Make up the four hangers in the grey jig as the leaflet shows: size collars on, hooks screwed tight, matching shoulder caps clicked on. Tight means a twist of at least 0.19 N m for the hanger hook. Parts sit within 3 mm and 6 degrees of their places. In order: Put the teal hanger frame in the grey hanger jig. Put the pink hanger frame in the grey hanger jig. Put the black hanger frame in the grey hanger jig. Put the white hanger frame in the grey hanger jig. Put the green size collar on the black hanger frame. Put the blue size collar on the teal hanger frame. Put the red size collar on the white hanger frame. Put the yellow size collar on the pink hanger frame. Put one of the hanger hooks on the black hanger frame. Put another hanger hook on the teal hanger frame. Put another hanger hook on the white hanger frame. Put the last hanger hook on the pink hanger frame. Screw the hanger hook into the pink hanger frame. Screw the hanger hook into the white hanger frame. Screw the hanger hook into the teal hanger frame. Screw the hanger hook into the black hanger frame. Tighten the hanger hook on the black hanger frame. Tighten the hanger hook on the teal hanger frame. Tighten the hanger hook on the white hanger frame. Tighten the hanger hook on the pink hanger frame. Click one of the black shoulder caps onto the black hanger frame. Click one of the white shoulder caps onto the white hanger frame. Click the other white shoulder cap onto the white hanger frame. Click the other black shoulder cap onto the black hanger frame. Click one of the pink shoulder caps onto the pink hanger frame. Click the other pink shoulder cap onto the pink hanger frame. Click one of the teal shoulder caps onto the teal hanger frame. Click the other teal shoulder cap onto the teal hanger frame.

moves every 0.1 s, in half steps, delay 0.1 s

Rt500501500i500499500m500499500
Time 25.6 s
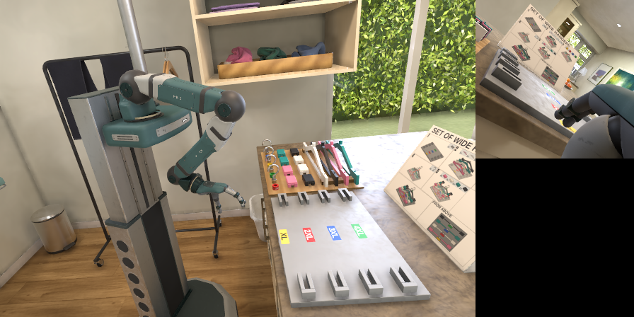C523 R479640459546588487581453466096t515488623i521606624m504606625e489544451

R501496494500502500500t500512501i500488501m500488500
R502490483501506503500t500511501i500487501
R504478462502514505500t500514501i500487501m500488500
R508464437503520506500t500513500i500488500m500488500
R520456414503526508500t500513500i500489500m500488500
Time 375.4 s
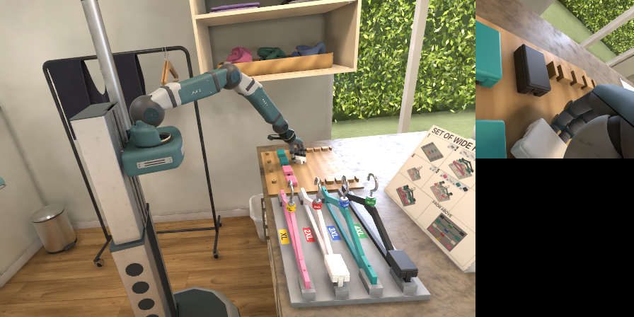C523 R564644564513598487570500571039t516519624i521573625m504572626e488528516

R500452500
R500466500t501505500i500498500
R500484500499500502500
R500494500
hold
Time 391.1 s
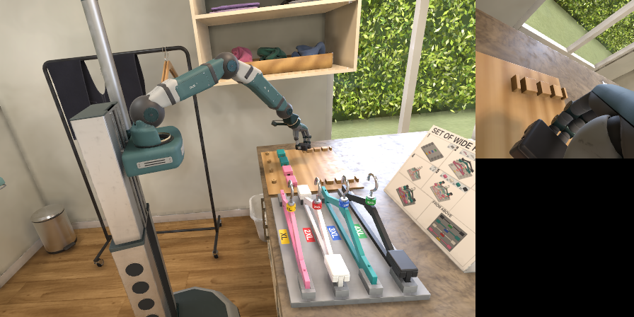C523 R571626560511599488575499566039t515518624i521572625m505572626e487517511

R530490365503528504500t501508499i500495499
R529492362503528504500
R529490362504528502500t500507499i500496499
R529492362504528502500t500506499
R528492364504528502500t500507499
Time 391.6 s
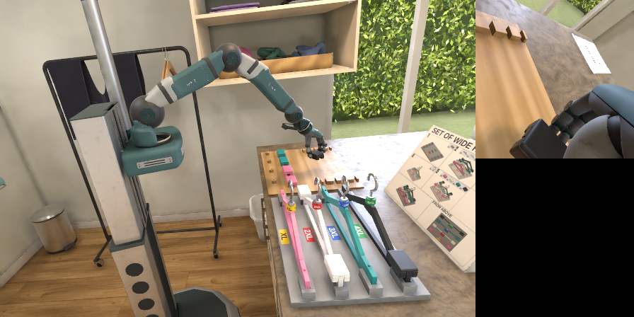C523 R578624526506599489589500545038t515519624i521572625m505571626e491510495

R528492364504528502500t500506499
R528490364504528502500
R529490362504528502500
R529490362504528502500
R527496367504528500500
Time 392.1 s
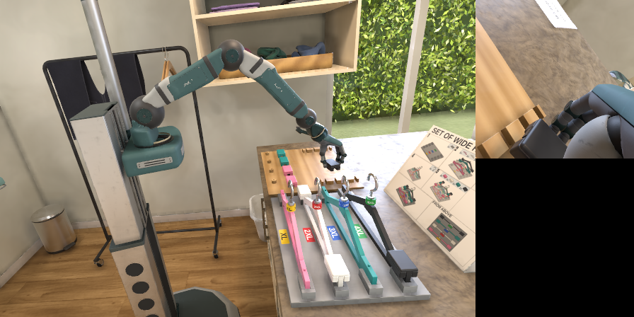C523 R586621492502600492598500521038t515518624i521572625m505571626e493508480

R520514389503522499500
R514534417502516501500
R509540453
R503534481500504500500
R500518496
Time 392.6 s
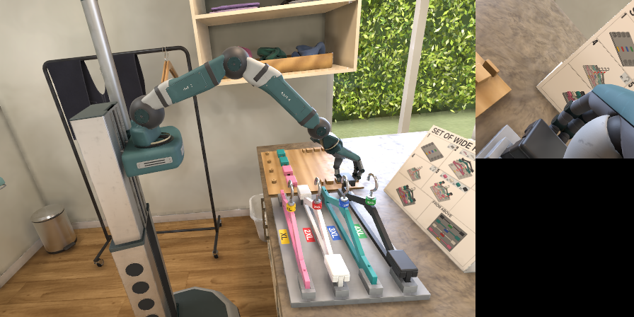C523 R591626468499600494600501504038t515518624i521572625m505571626e496514469

R499508497
hold
hold
hold
R497502501498498499500
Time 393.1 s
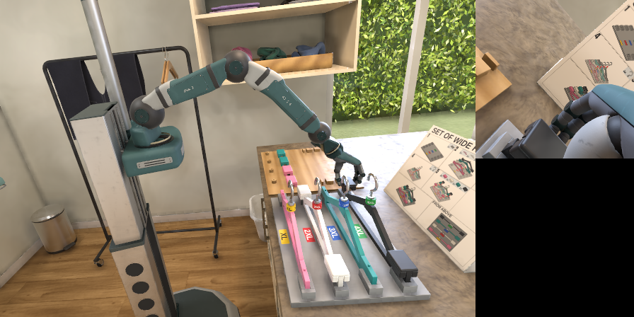C523 R591629467500600494600500503038t515518624i521572625m505571626e497516468

R496506500
R497510501498498499500
R497512501
R500514500
R500514500
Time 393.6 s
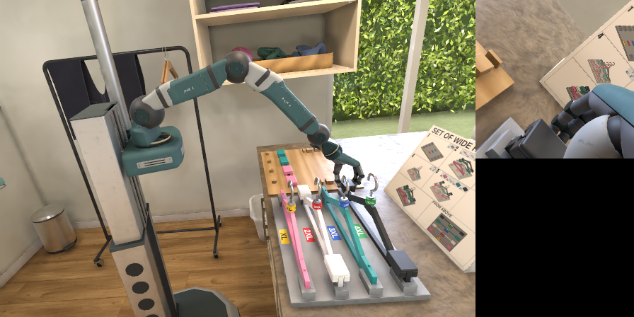C523 R590631467501600493600500504038t515518624i521572625m505571626e497517468

R500512500
R500510500
R500506500
hold
hold
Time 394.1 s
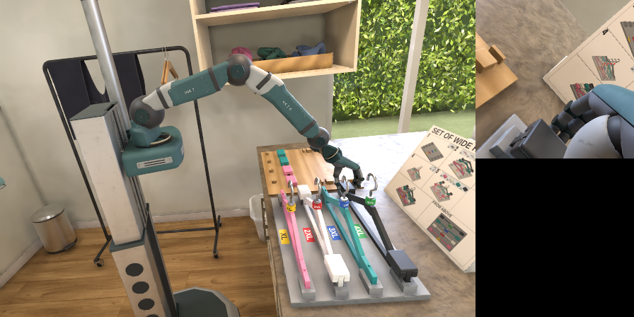C523 R590634467500600493600500504038t515518624i521572625m505571626e498519468

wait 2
Rt501510499i500495499m500496499
Rt501516497i499491498m500494498
R500504500t501518497i499489498
R500508500m500493498
R500512500
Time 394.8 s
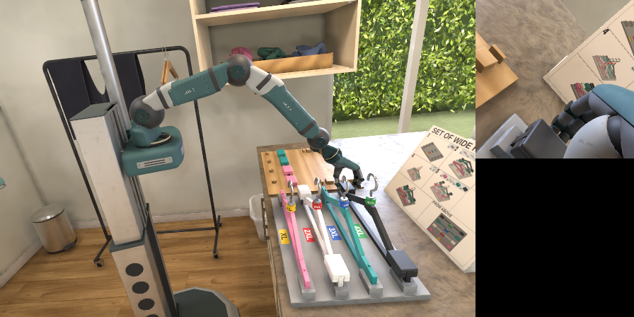C523 R590634467501600493600500504037t515519624i521571625m504571626e498519468

R500514500t502520496i500488498m500493498
R499516502t502523495i500487497m500492498
R499518502t502525494i500485496m500492497
hold
R497514501
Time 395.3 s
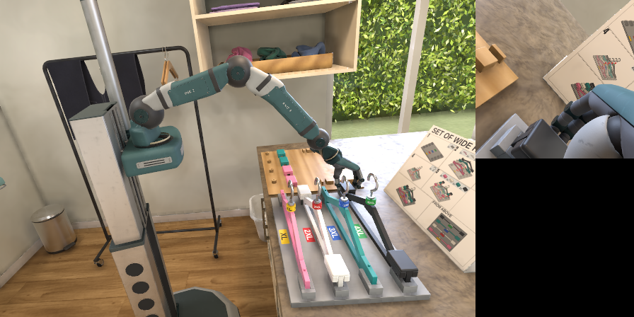C523 R590634467501600493600499504036t514519624i521570625m504570625e499520468

R497508501
R499500502
R499494502
R499490502
R499490502
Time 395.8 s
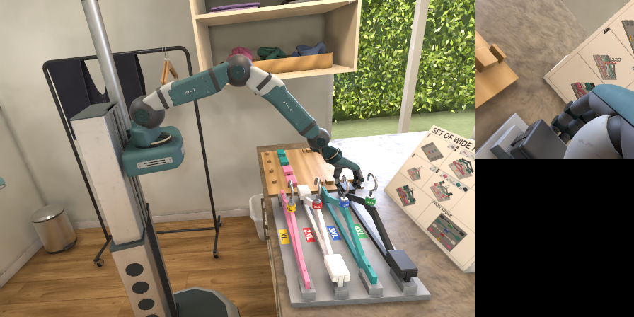C523 R590634467500600493600500504036t515519624i521571625m504570625e498520468

R499492502
hold
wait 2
R502500501t501513498i500493499m500496499
R502504501t500499500i500499500m500499500
Rt500498500i500502500m500502500
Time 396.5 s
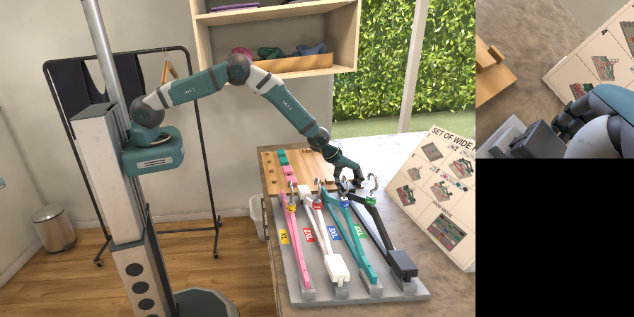C523 R590633467500600493600500504037t514519624i521571625m504571625e498519468

Rt500496500i500504500m500504500
R500488500t500492500i500510500m500512500
R499472502t501492500i500510500
R497452501t501496500i500507500
R492440507502500501500t501500500m500502500
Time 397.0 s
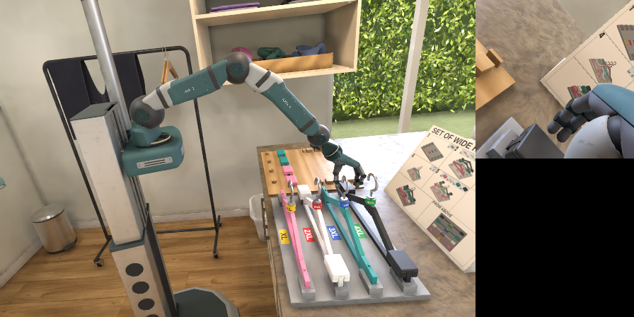C523 R590630467501600493600500504056t515510625i521581625m504582626e498518468

R463454532506502501500
R433480564512504499500t500501500
R412498583514506498500
R405504590516506499500
R405506590517504502500
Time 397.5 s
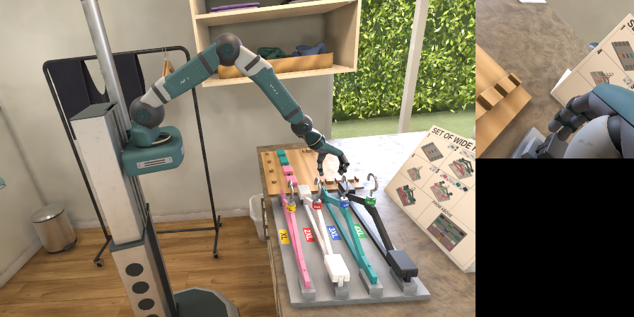C523 R576623480502600501600498501057t515511624i521582625m504582626e491504473

R404506592517504502500
R404506592517502502500
R408510590514500503500
R422522576514500503500
R440536559510500503500
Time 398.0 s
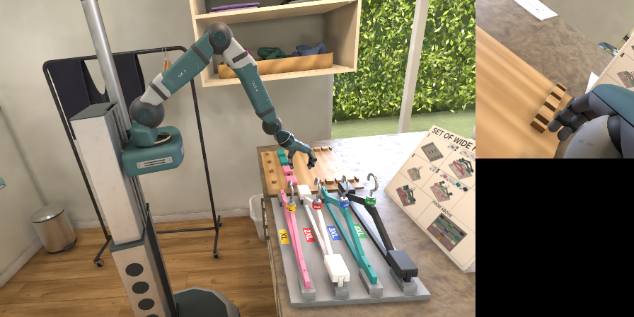C523 R552624503501599515600499499056t515511624i521582625m504582626e484495483

R465540536505500503500
R486532518
R496518507502500501500
hold
hold
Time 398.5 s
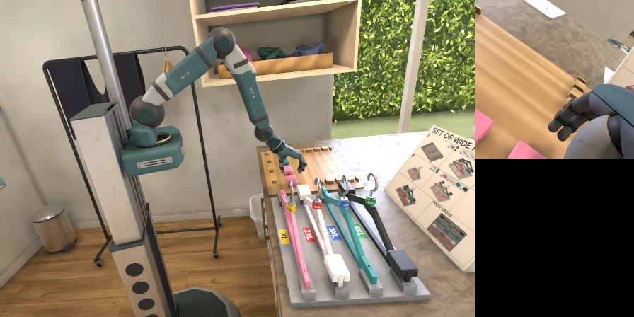C523 R545632509500598519600501499056t515511624i521582625m504582626e486498488

hold
R500508500
R500518500
R500532500
R501540498
R501542498
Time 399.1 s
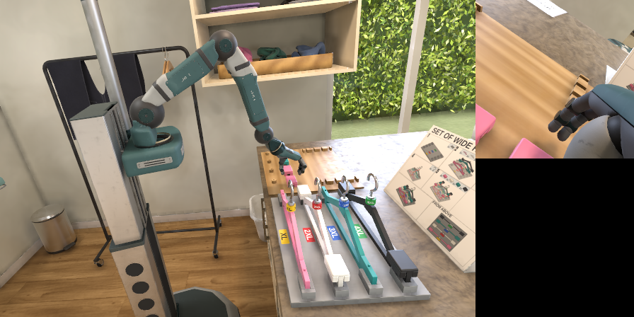C523 R545635509500598519600501499056t515511624i521582625m504582626e488501489

R500538500
R498530499
R498522499
R501512498499500497500
hold
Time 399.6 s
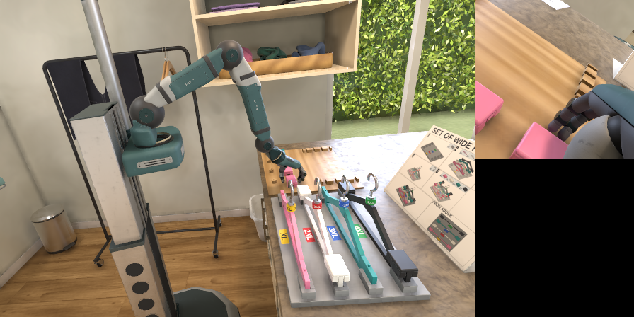C523 R545644509499598519600501499056t515511624i521582625m504582626e492509490

R500500500500500500500
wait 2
Rt500505500i500495500m500494500
hold
Rt500505500i500495500
Rt500504500i500495500m500494500
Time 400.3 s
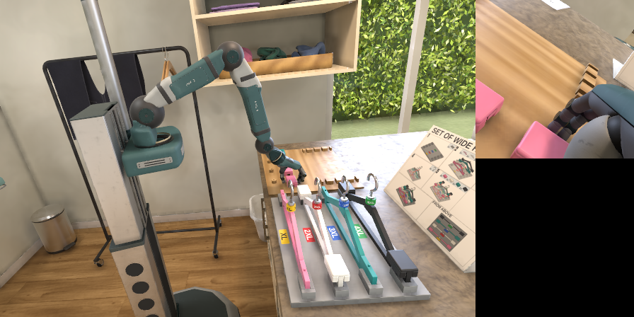C523 R545645509500598519600500499050t515514625i521579625m504578626e492509490

Rt500504500i500495500m500494500
Rt500504500i500495500m500494500
Rt500504500i500495500m500494500
Rt500499500i500495500m500499499
Rt500503500i500499500m500498499
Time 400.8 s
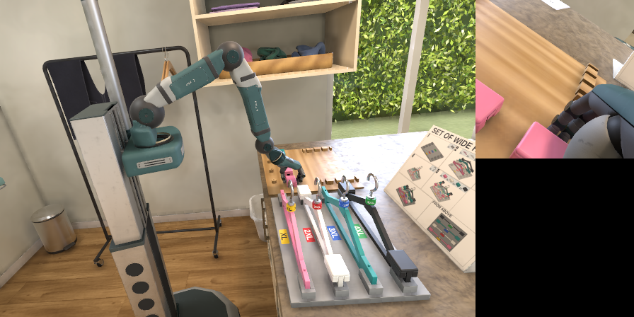C523 R546645509500598519600500499039t515518625i521572625m504572626e492509490

Rt500508499i500498500m500498499
R500500500498498499500i500498499
R500500500494490499500t500509498i500496499m500496499
R499500502485480499500t500508499
R500500504477468497500i500495499
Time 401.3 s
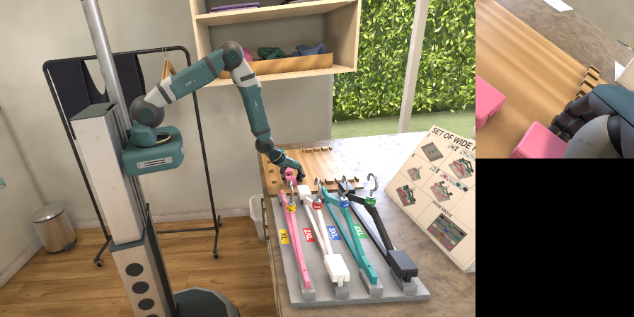C523 R545645509500599516600500504038t516519624i521572625m504572626e492509490

R499500506471460496500
R497500505468454492500
R497502505469454490500
R495502504468454488500
R495502506469454486500
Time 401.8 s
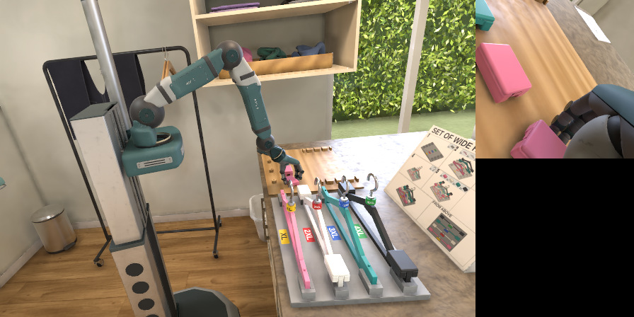C523 R545645510505599490592499540038t516518625i521572625m504571626e491509492

R493504505469454482500
R494504503471456478500
R493504501470458475500
R492506503472460472500
R492506503472462467500
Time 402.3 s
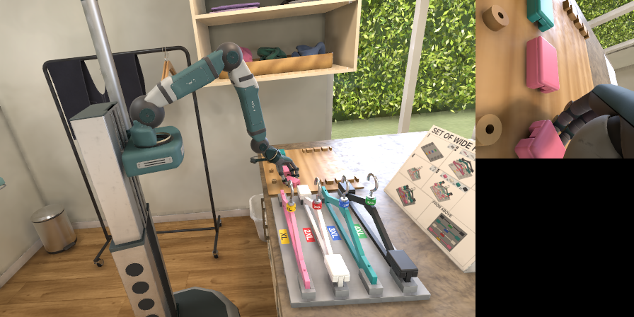C523 R545645510531591471569500573038t516518625i521571625m504571626e491510495

R491506500472464463500
R492508498473468461500
R494504499476472460500
R496480500484482474500
R498454499493492487500
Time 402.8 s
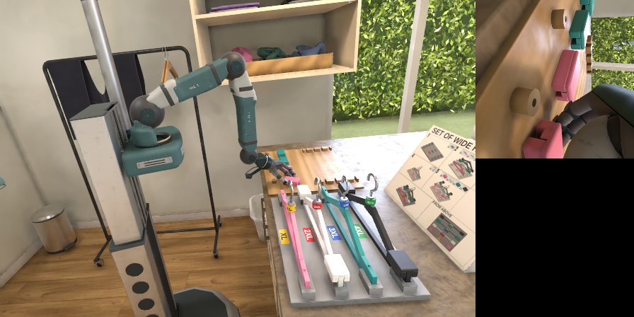C523 R544645510566567467545500590038t515518625i521571625m504571626e493518498

R500450500
R501464498
R503482499
R501492498
hold
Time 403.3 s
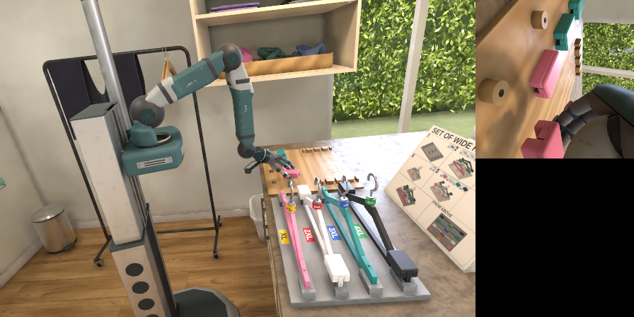C523 R544636510569565467543500590038t515518625i521571625m504571625e491511497

hold
hold
R502488501
R501472498
R499448488500502500500
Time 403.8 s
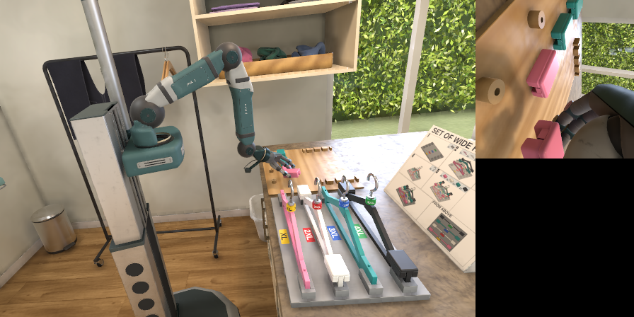C523 R544634510569565467543500590038t515518625i521571625m504571625e490510497

R496428473502506501500
R495414445501512503500
R493412419501518503500
R492422399501524503500
R490432389503526504500
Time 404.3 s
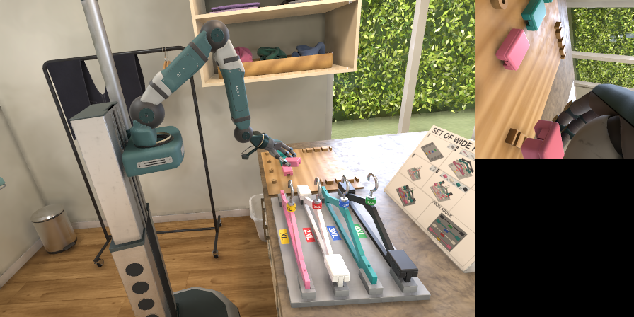C523 R543615497564566461552500586038t515518625i521571625m504571625e481492489

R490438382503528504500
R490440377503530504500
R489442375501530503500
R491442375501530503500
R489444375503532504500
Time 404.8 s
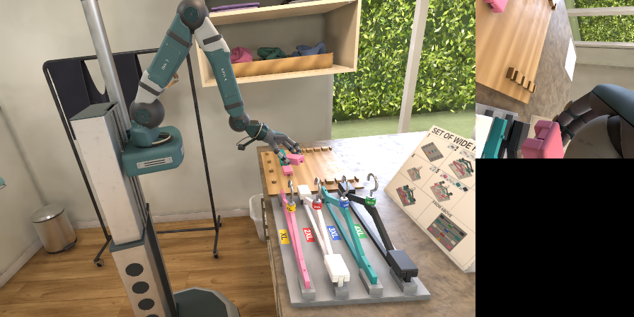C523 R539598465550569447573500568038t515518625i521571625m504571625e465475471

R488448372503532504500
R487456369503532504500
R488462367503532504500
R489470366503534504500
R489476361504534502500
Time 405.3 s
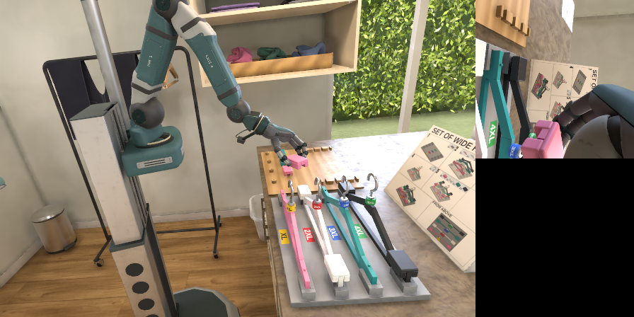C523 R536587436533572439588500548038t515518625i521571625m504571625e455470463

R486484359502532501500
R485490361502532501500
R486496362504530502500
R486504362504530502500
R485516368504526502500
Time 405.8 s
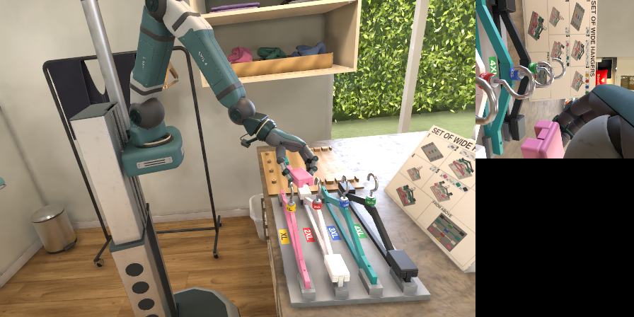C523 R533585399513575435598501520038t515518625i521571625m504571625e453471451

R484532379502524501500
R488554399502518501500
R490574420502514501500
R493590449500510500500
R496598473
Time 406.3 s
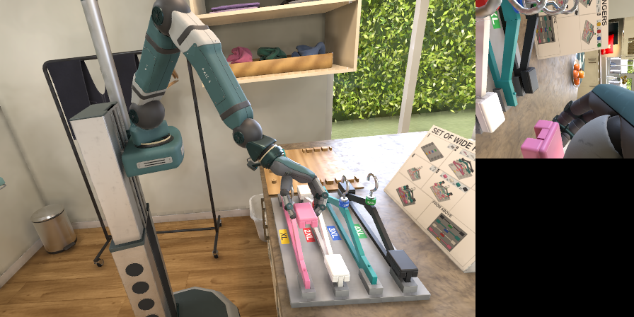C523 R530597377502576436600502505038t515518625i521571625m504571625e460480439

R498602490
R501602498
R500596500
R499584502
R499560502
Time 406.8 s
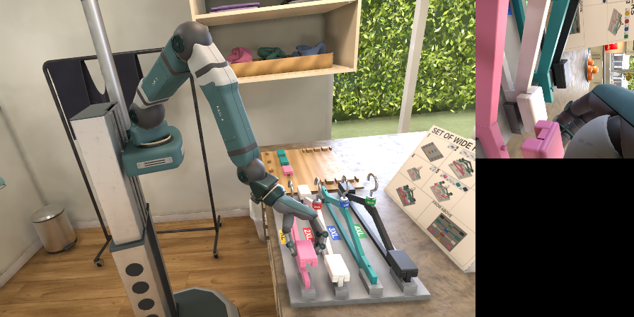C523 R530622375502576435600501504038t515518625i521571625m504571625e472497428

R501538503
R501518503
hold
R499502502
hold
hold
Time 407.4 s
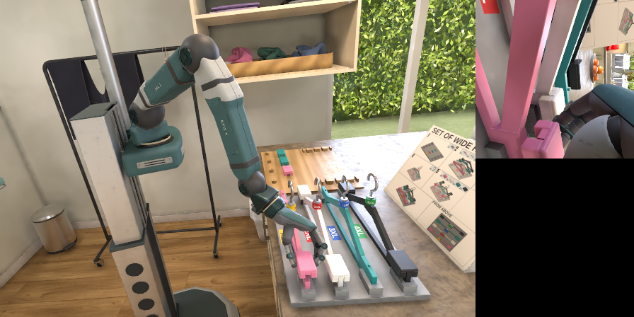C523 R530630375502576435600501504038t515518625i521571625m504571625e475504425

hold
R499502502
R497508501t501509499m501497500
R497512501
R498512499
R500512500
R500512500
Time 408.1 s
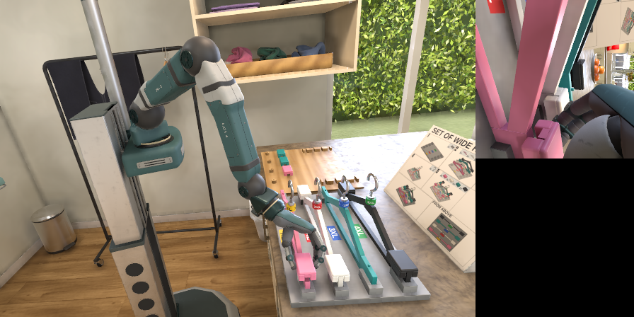C523 R529632376502576435600501504038t516518625i521571625m505571626e476506424

R500512500
R500510500
R500506500
hold
hold
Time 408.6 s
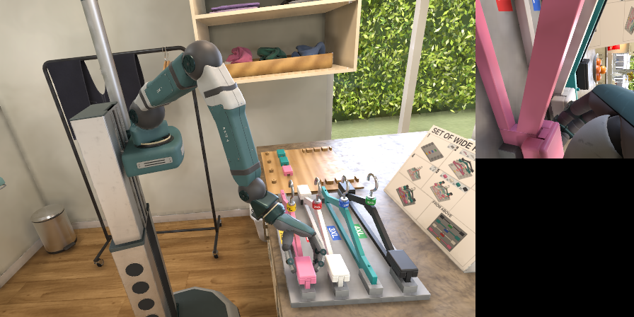C523 R529634375502576435600501504038t516518625i521571625m505571626e477508424

hold
Rt501514497i499492498m500495498
R500502500t502522495i499487497m500492497
R500506500t503526493i499485496m500491497
R500508500
R499512502
R500516500
R500518500
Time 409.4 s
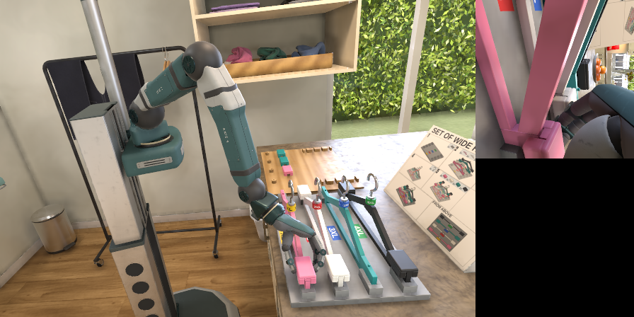C523 R529635376502576435600501504036t515520624i520571625m504571625e477509424

hold
R499516502
R500514500502500501500
R502508501
R501500503
R501496503
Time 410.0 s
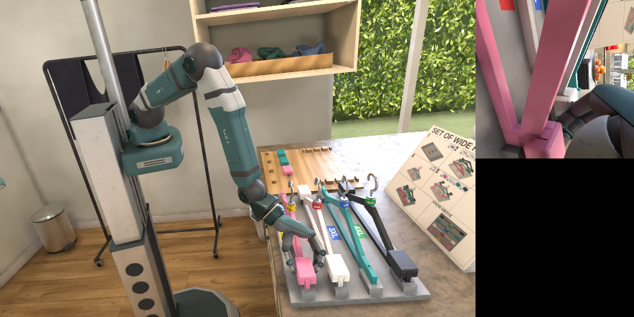C523 R529635375502576435600500504036t515519624i520571625m504570625e477509423

R500492500
R499490502
R500492500
hold
hold
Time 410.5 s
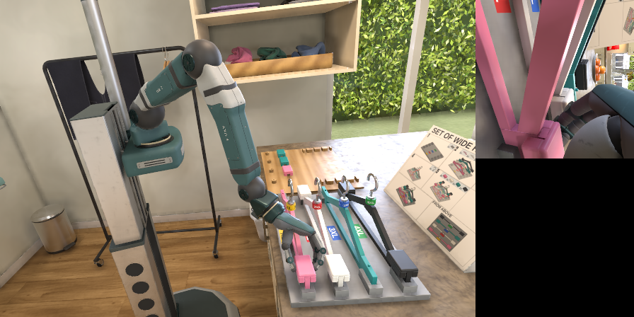C523 R529633376502576435600501504036t516519624i520571625m504570625e477507424

R500504500t501513498i500492499m500495499
R500508500t499500500i500499500m500499500
Rt500498500i500502500m500502500
R500500500t500496500i500504500m500504500
R498488499t500492500i500511500m500513500
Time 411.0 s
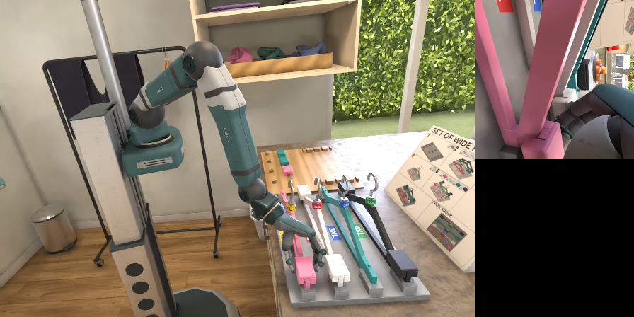C523 R529635376502576435600501504039t516517624i520572625m504571626e477508424

R498472499t500492500i500510500m500511500
R500448500t500496500i500507500m500507499
R500426500i501502500
R500398500t500501500
R500380500
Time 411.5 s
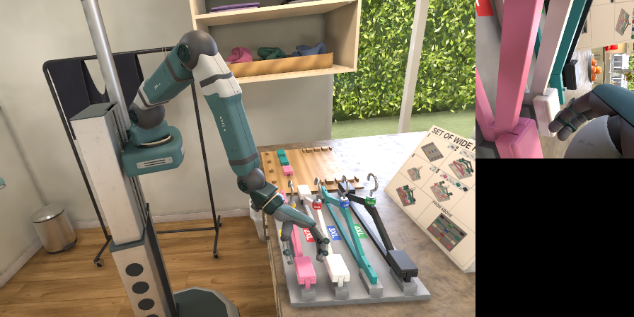C523 R529625376502576435600501504057t516510624i521582625m504583625e473500427

R500370504
R501372516504500497500
R504384545509502496500
R507404573515502492500
R510436602521502491500
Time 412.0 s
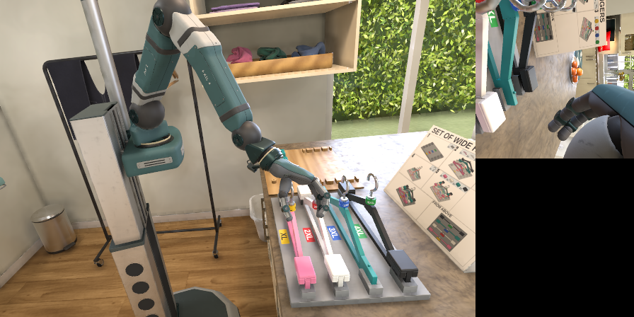C523 R530593380504578437600499504057t515511624i521582625m504583625e459478440

R512466619525500491500
R515488627525500491500
R516498630527498492500
R515506632527498492500
R515514634529498492500
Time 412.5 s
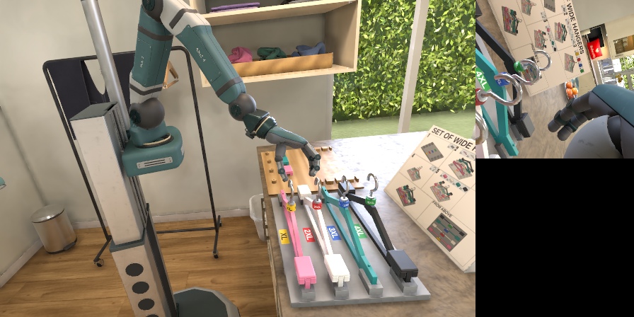C523 R533584410510588454599490503057t515511624i521582625m504583625e450469455

R516520633528498494500
R518526634529496497500
R517532631529496497500
R516538633528496499500
R516544630527496500500
